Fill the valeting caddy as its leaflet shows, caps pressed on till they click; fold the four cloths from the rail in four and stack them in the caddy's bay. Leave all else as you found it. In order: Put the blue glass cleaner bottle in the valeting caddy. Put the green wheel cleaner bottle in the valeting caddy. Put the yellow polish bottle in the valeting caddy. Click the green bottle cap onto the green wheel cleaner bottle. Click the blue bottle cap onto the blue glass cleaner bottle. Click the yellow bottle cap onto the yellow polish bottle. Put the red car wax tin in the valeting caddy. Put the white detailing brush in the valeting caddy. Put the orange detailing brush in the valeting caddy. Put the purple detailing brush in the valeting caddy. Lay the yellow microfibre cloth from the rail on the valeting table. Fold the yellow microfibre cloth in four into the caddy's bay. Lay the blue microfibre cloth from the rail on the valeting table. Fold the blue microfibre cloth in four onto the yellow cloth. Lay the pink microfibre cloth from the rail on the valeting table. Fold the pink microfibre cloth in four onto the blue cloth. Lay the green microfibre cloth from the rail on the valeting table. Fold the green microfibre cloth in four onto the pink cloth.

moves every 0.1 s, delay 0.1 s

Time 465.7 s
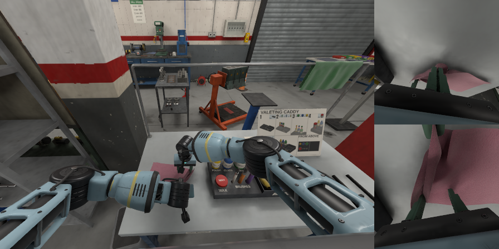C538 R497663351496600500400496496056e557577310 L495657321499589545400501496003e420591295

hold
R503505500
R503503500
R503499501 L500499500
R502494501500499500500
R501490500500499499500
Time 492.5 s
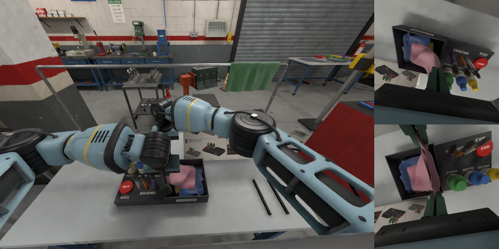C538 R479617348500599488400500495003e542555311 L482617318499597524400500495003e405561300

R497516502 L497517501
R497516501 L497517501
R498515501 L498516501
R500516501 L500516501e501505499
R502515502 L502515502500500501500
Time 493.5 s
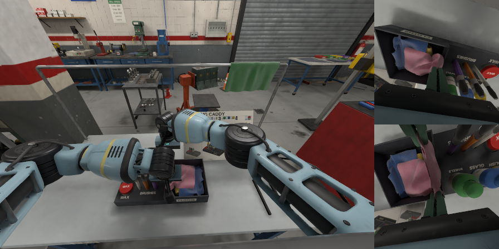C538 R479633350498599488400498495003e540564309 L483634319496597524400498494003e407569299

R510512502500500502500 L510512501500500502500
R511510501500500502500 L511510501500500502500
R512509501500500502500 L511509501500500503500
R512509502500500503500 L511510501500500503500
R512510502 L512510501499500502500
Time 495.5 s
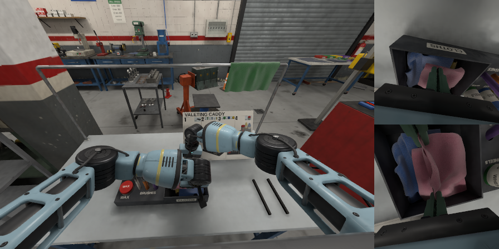C538 R501650352484598487402483495003e566575311 L504651322482596524402483495003e439579303

hold
R500501500 L500502500
R500502500 L501503499
R501503500 L502504499
R502504500 L502504499
R502504500 L501504499
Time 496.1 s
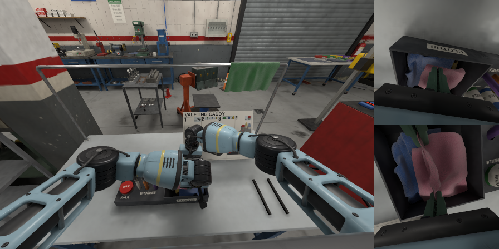C538 R501651352484598486402483495003e566575311 L505652322482596524402483495003e439580302

hold
R500501500 L500501500
hold
hold
hold
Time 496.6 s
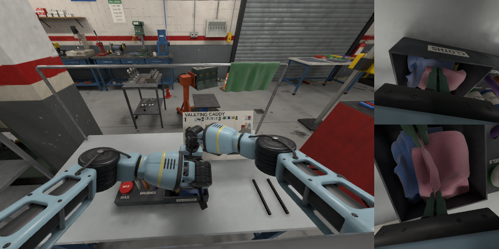C538 R502652352484598487402483495003e566576310 L505653322482596524402483495003e440581302

R500499500500500500513 L500500500500500500513
hold
hold
hold
hold
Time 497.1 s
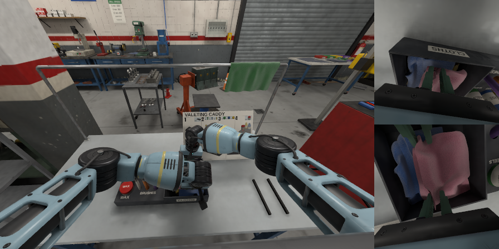C538 R502652352484598487402483495016e566576310 L505653322482596524402483495016e440581302

hold
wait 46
R502500501501500499503 L502500500500500499503
R504501501501500498509 L504500500500500498509
R507501500500500496500 L507500501500499496500
R509500500500500495500 L509501501500500495500
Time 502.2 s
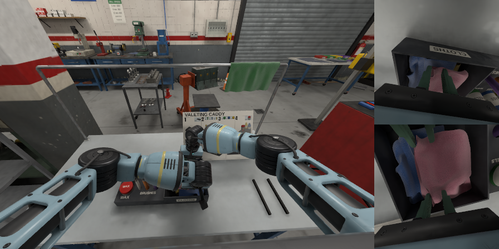C538 R503652352486598487401485495025e566575311 L506653322484596524401485495025e440581302

R510500501500500495500 L510501501500500495500
R511500501500500495500 L510500500500500495500
R510500500500500495500 L510500500500500495500
R510499500500500496503 L509499501501500496503
R507496500500500496500 L507496501501500497500
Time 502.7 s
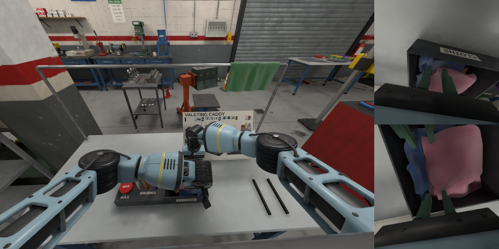C538 R508652352495599487400494495025e566574311 L511653322493597524400494495027e440582301

R504492501500500497503 L505491500500500497500e497494503
R500487500500500497500 L501487500500500497500
R498485499500500498507 L497485499500500497508
R492485499501500498500 L493485499
R489487499500500499510 L488487499500500499510
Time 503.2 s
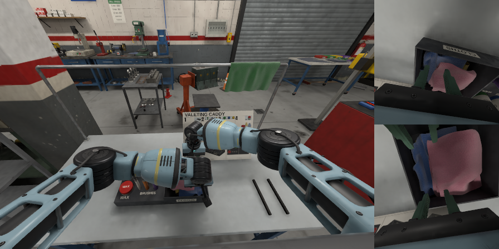C538 R509646352500599488400499495036e567571312 L512647322498597524400500495036e438580302

R483490498 L484490498
R480490498500500500511 L480490499500500500511
R478490498 L478490499
R479490499500500500503 L479490498500500500503e479491500
R484493499500500500500 L484493498
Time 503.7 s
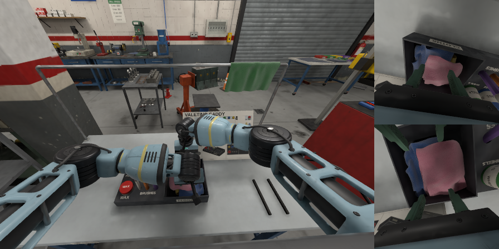C538 R499641351501599488400500494060e560568312 L502641321499597524400500495060e427577303

R490496499 L490496499
hold
hold
R500500500
hold
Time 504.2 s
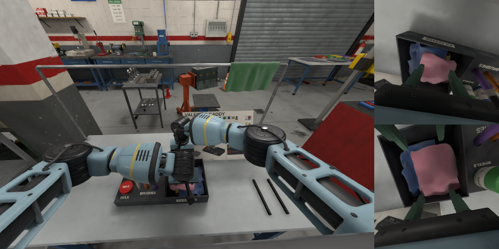C538 R496639351501599488400500495060e555567312 L499640321499597524400500495060e423575302

R500500500500500500503 L500500500500500500503
R499503500 L499503501
R499506500500500500505 L498506501500500500505
R498512499 L497512502
R497516500500500500506 L496517503500500500506
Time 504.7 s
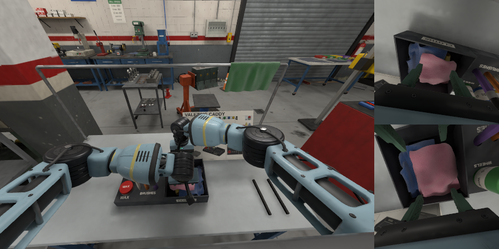C538 R495641351501599488400500494068e555568312 L498641321499597524400500495068e422576302

R497518500 L496519503
R497517500 L496517503
R498515500 L497514502
R499513500 L498513501
R499511500 L499512500
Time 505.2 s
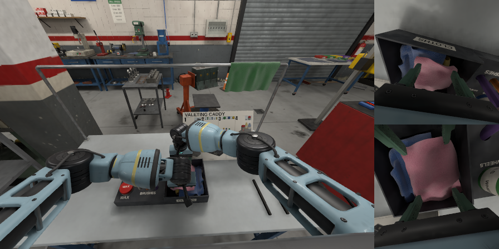C538 R494650351501599488400500495074e550573310 L497650323499597524400500495074e422580300

R499510500500500500503 L499511499500500500503
R499509500 L500509500500500500503e502501500
R499509500 L500508500
R499508500 L500507500
R500507500 L500508499
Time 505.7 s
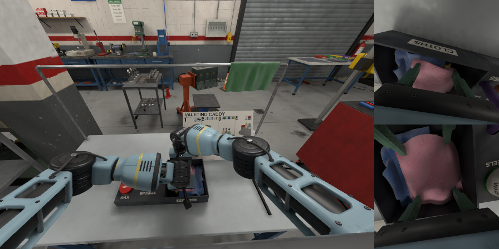C538 R493655351501599487400500495077e547576309 L496655323499597524400500495077e422582300

R500506500 L500507500
R500506500 L500506500
R500505500 L500504500
R500503500 L500503500
hold
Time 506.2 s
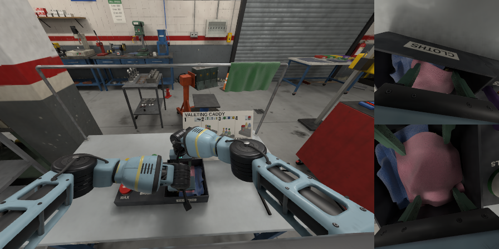C538 R493658351501599487400500495077e546577308 L496658323499597524400500495077e423584299

hold
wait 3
R500498500 L500498500
R500496500 L500496500
R501491501 L500491501
R501487500 L500486501
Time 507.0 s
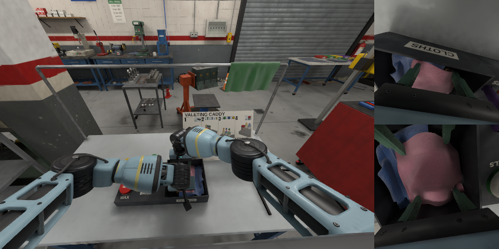C538 R493657350501599487400500494077e546577308 L496657322499597524400500495077e423584299

R500482500 L500482500
R500480500500500500497 L500480499500500500497
R501477500 L501477499
R502474500500500500497 L502474498500500500497e499485505
R502472500 L503472498e500483506
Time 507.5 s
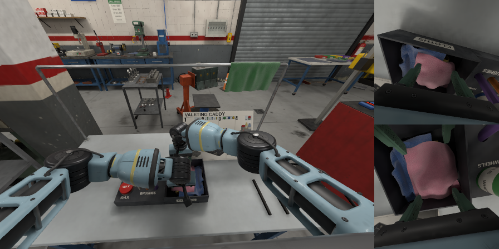C538 R494646351501599488400500495071e551572310 L496647322499597524400500495071e421579301

R502473500 L502473498
R501481499 L501480498
R501488500 L501487499
R500495500 L501495499
hold
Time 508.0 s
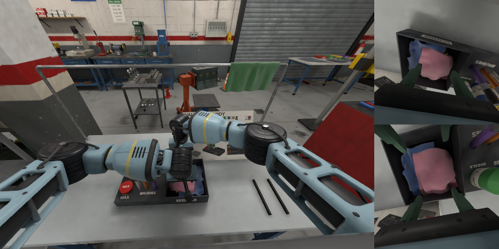C538 R494636350501599488400500494071e555565312 L497636321499597524400500495071e421573303

hold
R502495501500500500497 L498495500500500500497
R505489502500500500492 L497489500500499500492
R510480504501500500500 L494480499
R514473505502500500494 L492472498500498500494
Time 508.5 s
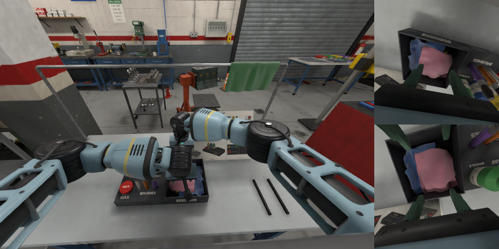C538 R496632351501599488400500494063e556564313 L496632321499597524400500494063e420572303

R517466508 L490465499500497500500e490479502
R520463508502501500496 L489461500500496500496
R522462510503504500500 L487460502501494500500
R525461511504507500500e523474500 L486461504501492501500
R527461513504510499500e523474498 L485461506501490501500
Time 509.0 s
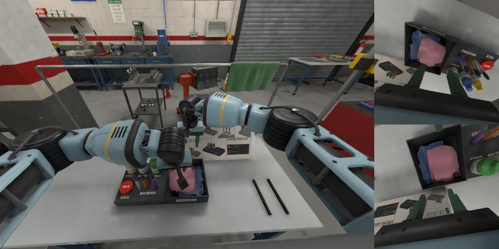C538 R506613355500600493400500498053e567554314 L490613321497597525401500486053e415562303

R529461515505512499495 L484460508502489501495
R528464514505512499500 L484463509502488501500
R527463515505512499500 L485463511503488501500e494470498
R525464514505512499500 L486465512502489501500e494459497
R523466513506512499500 L488466512502489501500e497460496
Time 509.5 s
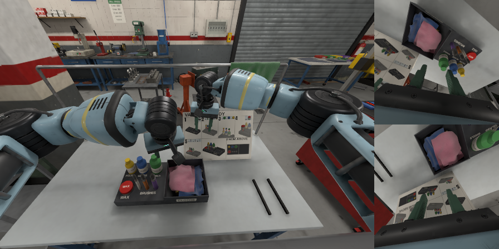C538 R521593363501600502402501520048e579541313 L482592326490596528406500466048e411549303

R520468512506514498500 L490467513502486501500e502463496
R516467512506515497497 L492467516502484502497e507464496
R513469511505515496500 L494470517502484502500e511464495
R511471510505516496500 L495471518502484503500e514468495
R509470509506516496500 L496470519503484503500e516468494
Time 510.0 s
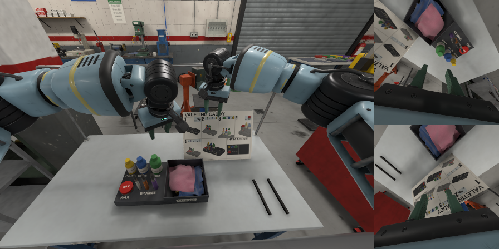C538 R530575369508599512411502545045e582532310 L478575334479594527419499441045e413529301

R508471508506515495500 L496471519503484502500e518471495
R508470508506516495500 L496471519502484502500e519470493
R508470509506516496500 L496471518502484503500e522474493
R508471509506515496500 L497471518503483503500e525475492
R508473508505515496500 L497473518503483502500e525481494
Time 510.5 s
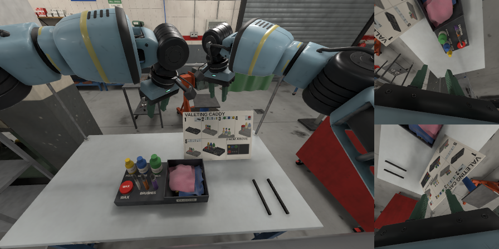C538 R535559374520596518428502570045e577523309 L475559344467592523441499419045e423513298

R506474508506515498500 L498475519503485500500e523485495
R503475509506513501500 L499477520504486498500e521486494
R501478509507510505500 L500479520507488495500e513490495
R499480508507508509500 L502481520509490491500e504495497
R498480509508507511500 L503482520510491489500
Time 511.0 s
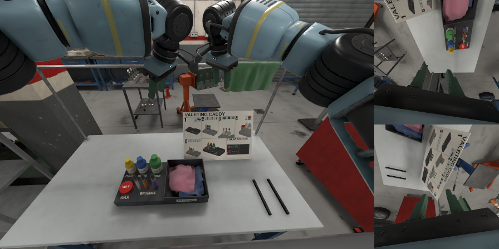C538 R537546378522595523447492584045e570517307 L475546355465591522464509407045e434505294

R497484509508507511500 L503484521510490489500
R497485509507507510500 L503485521509490490500
R496483509507507510500 L504484521509491490500
R497483509508507511500 L503484521510491490500
R497483509508507511500 L502483521510491489500
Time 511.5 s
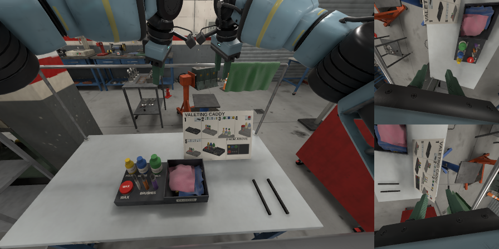C538 R535537383507594534463471588045e572514306 L477537366479592533485530406045e435504294

R497483509508507511500 L503483521510490489500
R496483509507507510500 L503484521510490489500
R497484508507506509500 L503486520509492491500
R497486507506505508500 L502487517507493492500
R499491505504504506500 L502491511505495494500
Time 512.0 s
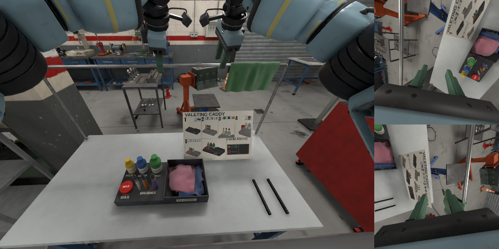C538 R534528387495588546481454586045e576512304 L479528377490588546508547412045e438505294

R499494503502502504500 L501494507504497497500
R499497502501501502500 L500497504502499499500
hold
hold
hold
B501498500
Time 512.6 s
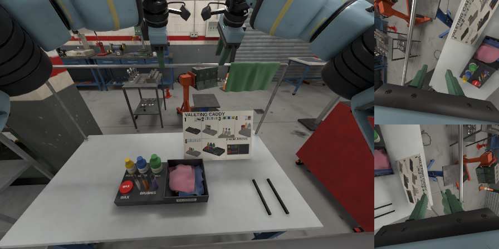C538 R533526389492587549486450586045e577512304 L479526380492587549514550415045e439505295

B503494499
L501500500 B507487497
B511481495
B515475494
B517470493
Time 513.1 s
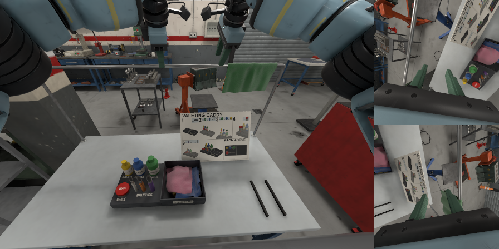C538 R533525389492587549486450586045e577512305 L479525380492586550514550415045e440505295

B519467492
B520466492
B520465492
B519466492
B518468492
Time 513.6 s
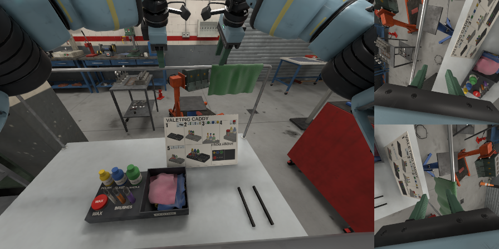C538 R533526389492587549486450586045e577512304 L479526380492586550514550415045e439505295

B516472493
B514477494
B511482496
B507489497
B503495499
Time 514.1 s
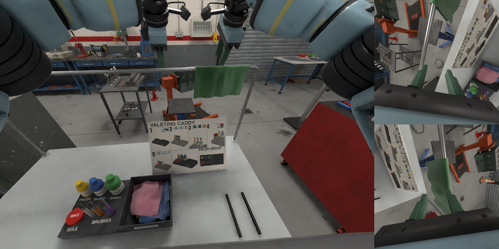C538 R533526389492587549486450586045e576512304 L479526380492587549514550415045e439505294

hold
hold
B501499500
B502497499
B502495499
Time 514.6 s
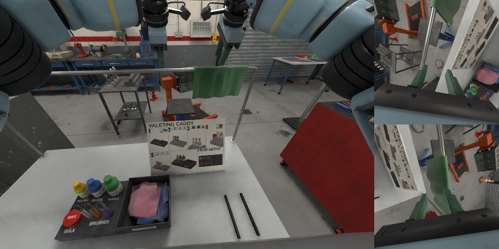C538 R533525389492587549486450586045e577512305 L479525380492586550514550415045e440505295

B502495499
B503495499
B504494498
B504494498
B504493498
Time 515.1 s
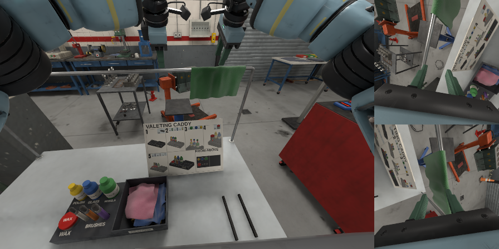C538 R533525389492587549486450586045e577512305 L479525380492586550514550415045e440505295

B504493499
B505492499
B505492498
B505491497
B505491498
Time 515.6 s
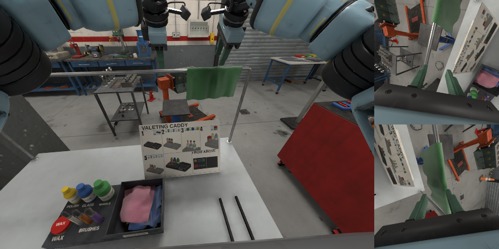C538 R533525389492587549486450586045e577512304 L479525380492586550514550415045e439505295

B505491498
B505491498
B506490498
B506490498
B505491497
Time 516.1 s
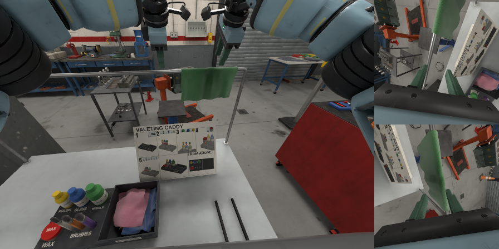C538 R533526389492587549486450586045e577512304 L479526380492586550514550415045e439505295

B505491497
B505491498
B505491498
B505492498
B505492498
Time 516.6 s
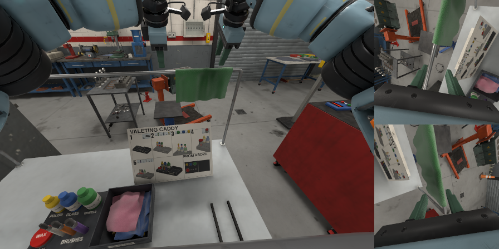C538 R533526389492587549486450586045e577512304 L479526380492586550514550415045e439505295

B505493499
B504493499
B503494498
R500500499 B503494498
B503495499
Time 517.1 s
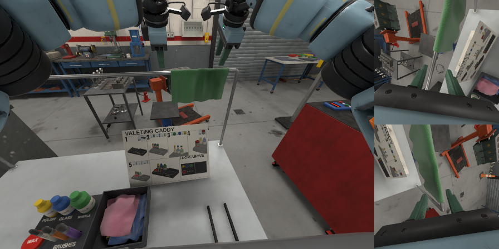C538 R533526389492587549486450586045e577512304 L479526380492587549514550415045e439505295

B503496499
B502497499
B502497499
hold
hold
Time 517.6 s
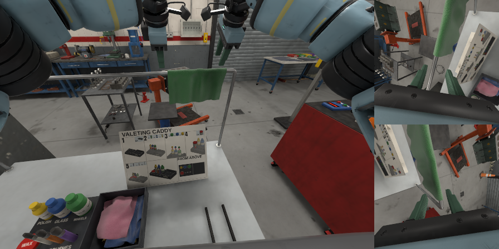C538 R533526389492587549486450586045e577512304 L479526380492587549514550415045e439505295

hold
hold
hold
hold
hold
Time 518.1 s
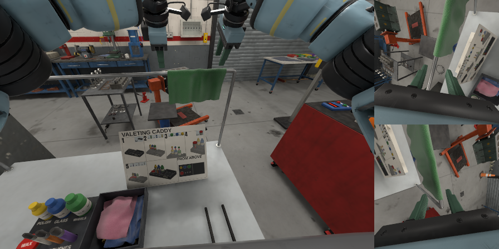C538 R533526389492587549486450586045e577512304 L479526380492587549514550415045e439505295

hold
hold
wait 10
B500500497
B500500488
B500500479
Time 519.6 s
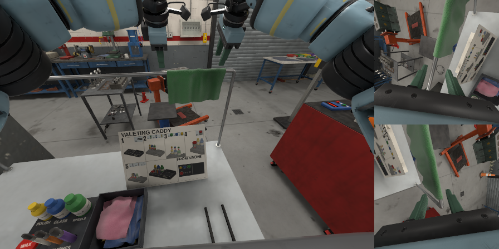C538 R533526389492587549486450586045e577512304 L479526380492587549514550415045e439505294

B500500479
B500500489
hold
hold
R499501502 L499502501 B500500500
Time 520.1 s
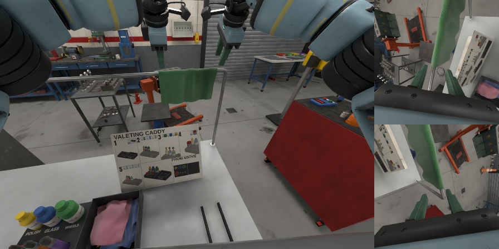C538 R533526389492587549486450586045e577512304 L479526380492587549514550415045e439505295

R500503504 L500503503
R499506507500499500500 L500506505500499500500
R497509510500498500500 L499509507500498500500
R496510512500498500500 L498510509500498500500
R496510512500498500500 L498510509500498500500
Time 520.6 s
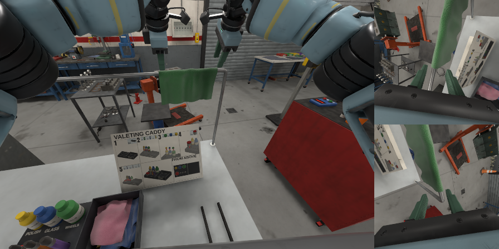C538 R532529392491587549484450585045e574513305 L478529382491587549515550415045e440507296

R496508510501498500500 L498509508500498500500
R497508509 L499509507500498500500
R498508508500499500500 L499509507
R499509508 L499509506
R498509507 L498509506
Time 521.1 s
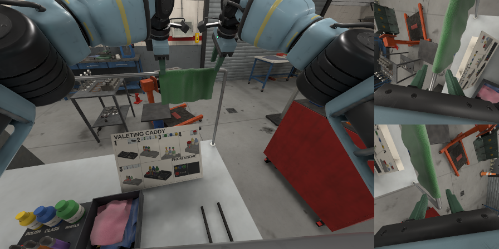C538 R531533397490587549482450585045e569516307 L478533386490587549518550415045e443510298

R498509505 L498509505
R499508505 L499509505
R499507505 L499507505
R499506504 L500506504
R499504502 L499504502
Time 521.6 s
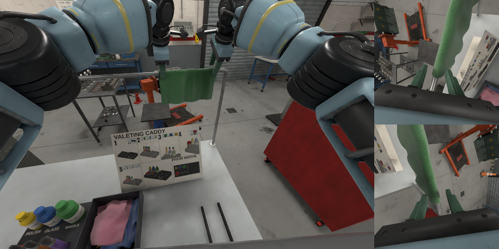C538 R530538400490587549482450585045e566518308 L477538389490587549518550415045e444513299

L500502501
hold
hold
hold
R500500501 L500499501
R500499502 L499499502
